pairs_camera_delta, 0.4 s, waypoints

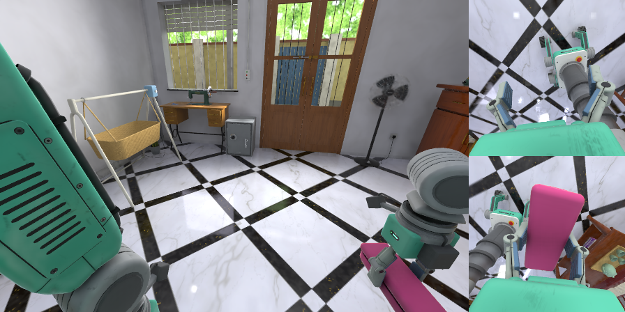R 301 230 362, 0 91 41, 100 0 -1, 59. L -143 330 297, 0 91 41, 100 0 0, 116. Base. Head 0 24. Camera 1256, 0 -91 -41

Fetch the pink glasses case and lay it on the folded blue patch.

R: position x=+0 y=+0 z=-1 rotation rx=+0.1 ry=-0.2 rz=+0.3 grip=-5 | L: position x=+0 y=+0 z=-1 rotation rx=+0.1 ry=+0.0 rz=-0.1 | base forward=+107 left=+0 turn_left=+0.1
